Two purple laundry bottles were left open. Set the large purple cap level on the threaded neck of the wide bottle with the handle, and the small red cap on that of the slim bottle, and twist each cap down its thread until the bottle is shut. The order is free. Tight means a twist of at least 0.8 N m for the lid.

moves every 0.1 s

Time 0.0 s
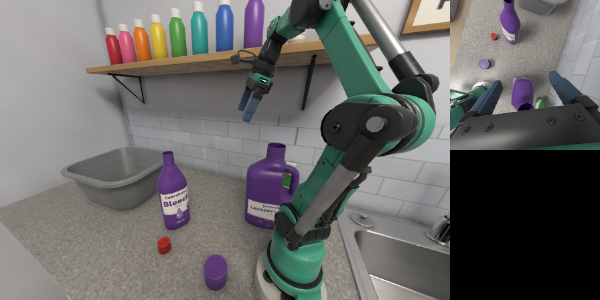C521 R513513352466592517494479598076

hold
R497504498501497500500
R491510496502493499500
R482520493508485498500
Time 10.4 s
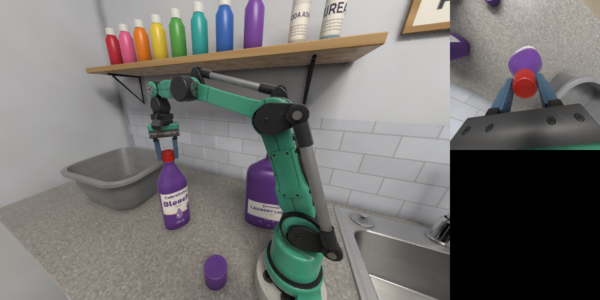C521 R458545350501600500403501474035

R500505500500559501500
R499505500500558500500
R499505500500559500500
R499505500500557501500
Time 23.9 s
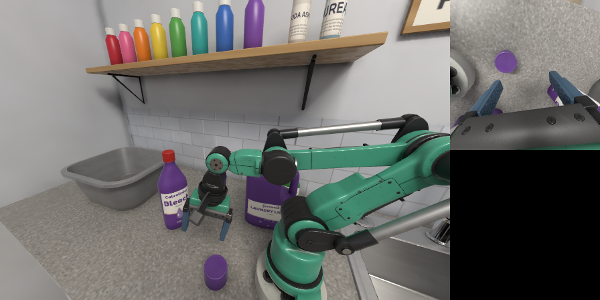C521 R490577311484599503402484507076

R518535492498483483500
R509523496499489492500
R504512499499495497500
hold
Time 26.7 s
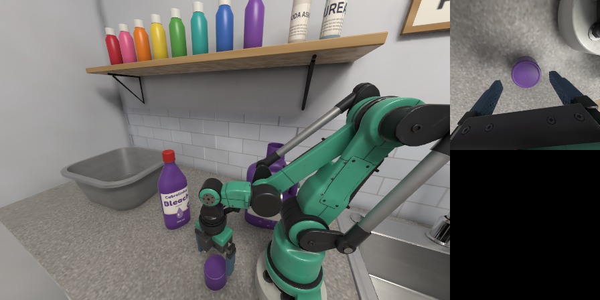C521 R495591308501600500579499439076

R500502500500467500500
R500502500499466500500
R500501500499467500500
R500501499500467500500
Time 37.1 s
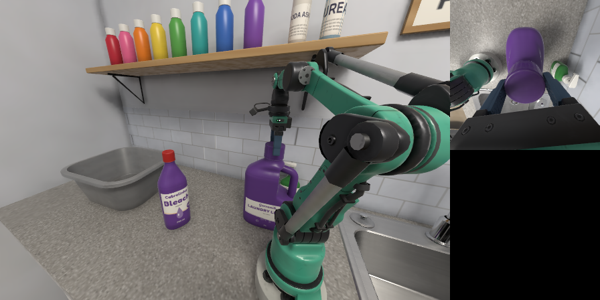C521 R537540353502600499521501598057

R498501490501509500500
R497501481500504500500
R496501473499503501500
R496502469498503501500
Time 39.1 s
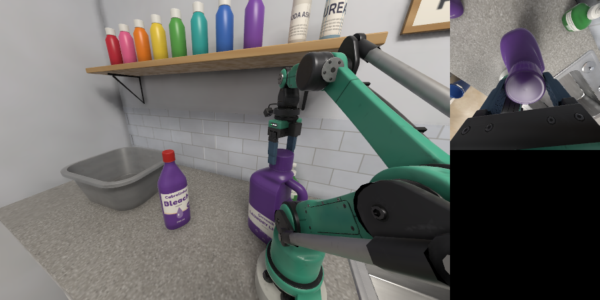C521 R537540336503600501586497550057

R497508497496510505500
hold
hold
R495504502496504505500
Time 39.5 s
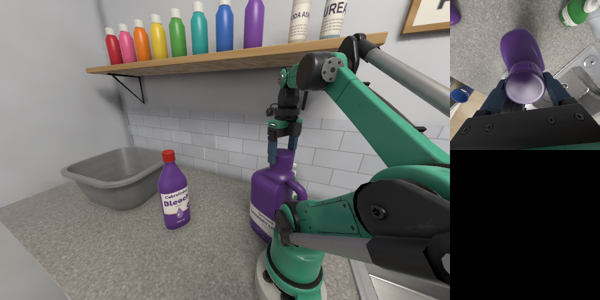C521 R537540336503600501589497546057

R495501509497502504500
R496500518498500504500
R497500524500496502500
R500499521501490499500
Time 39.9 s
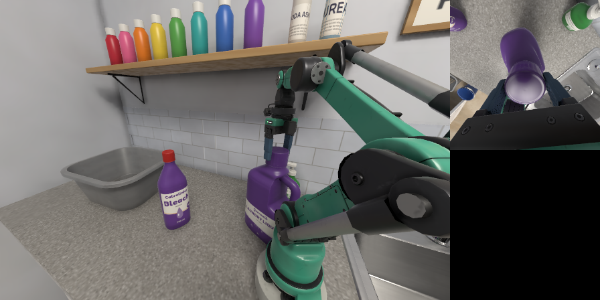C521 R536540343499600497588502547057

R501499515501483499500
R503499512501476499500
R503499512501470499500
R503499513501469499500
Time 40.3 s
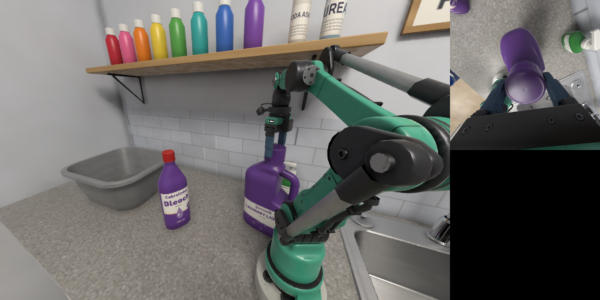C521 R536540348500600498572501569057

R503499512501471500500
R502499510501478500500
R501499507501486500520
R500499504501493500500
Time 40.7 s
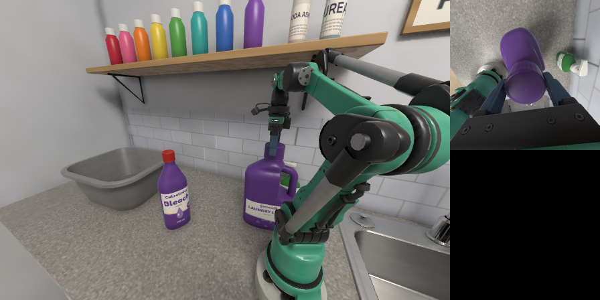C521 R537540352501600498540501591057

hold
hold
R500499500501500500500
hold
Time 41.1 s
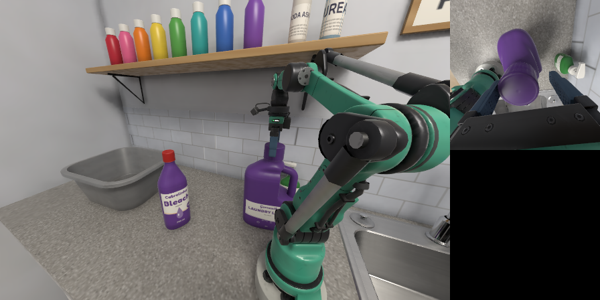C521 R537540353501600499539501592076

hold
hold
R500493500501498500500
R499486500502497500500
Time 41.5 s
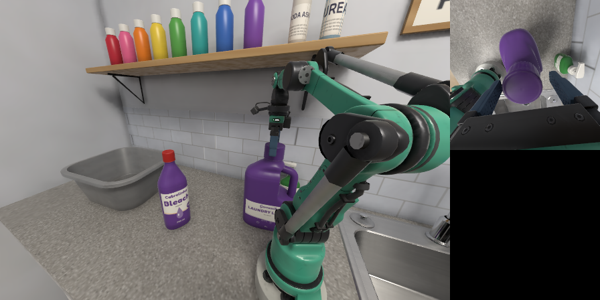C521 R537539353501600499538500593076

R499484501510496500500
R499485502520496500500
R498485503526496500500
R497486503529497500500
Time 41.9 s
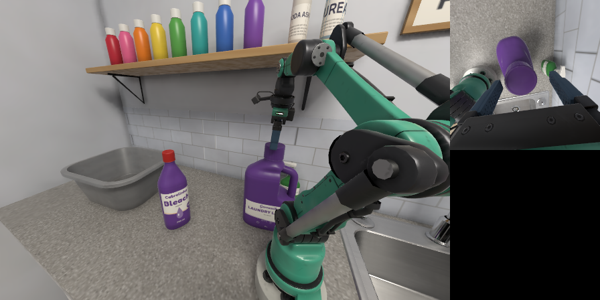C521 R537533353501598519533482593076

R495486500529497501500
R493484497526496502500
R488483489516493504500
R483483482506492504500
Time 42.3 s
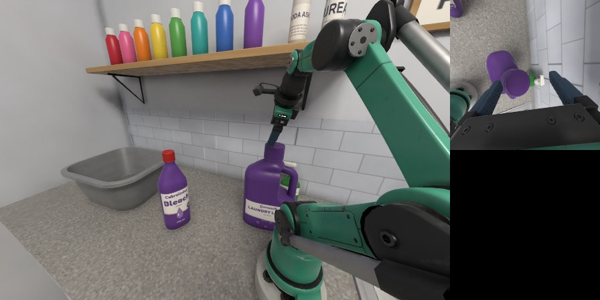C521 R533526352495583555528448581076

R484486482501493503500
R488491486500495501500
R493496492500497500500
hold
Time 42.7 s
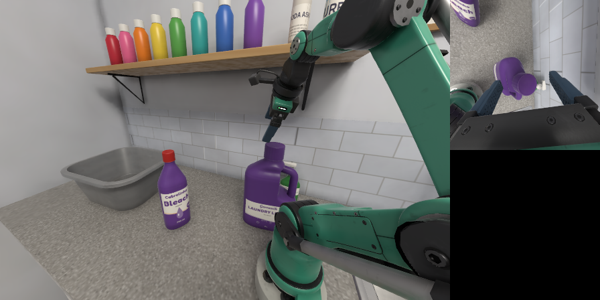C521 R528521346489582556523447582076

hold
hold
hold
hold
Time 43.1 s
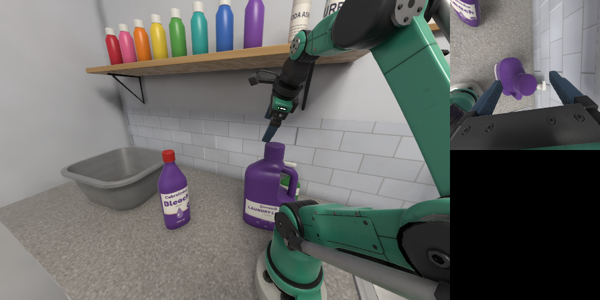C521 R528521346489582556522448582076

hold
hold
hold
hold
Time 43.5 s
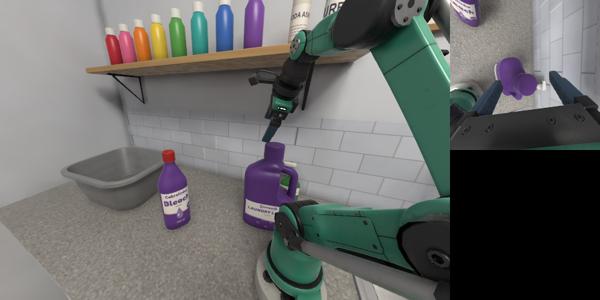C521 R528521346489582556523448582076

done
